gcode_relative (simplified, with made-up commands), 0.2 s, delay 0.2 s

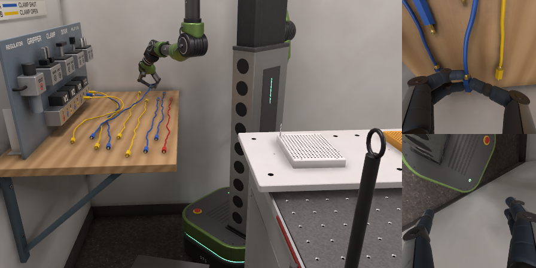R 6 -217 624, 37 16 -92, 78 48 40, 126, tips 0 -75 146, 12 74 147, -12 74 147. L 498 147 896, 14 -22 -97, 83 55 0, 5, tips 0 9 126, 12 -13 131, -12 -13 131. Base. Camera -998 1221 1346, 67 -65 -37, -70 -71 -1

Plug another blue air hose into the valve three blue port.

T2 G91 G1 X-7.7 Y21.7 Z22.1 A-1.3 B0.5 C7.9 S0.0
T2 M100 (thumb) 0.0 -1.0 -0.7
T2 M100 (index) 0.0 1.0 -0.4
T2 M100 (middle) 0.0 1.0 -0.4
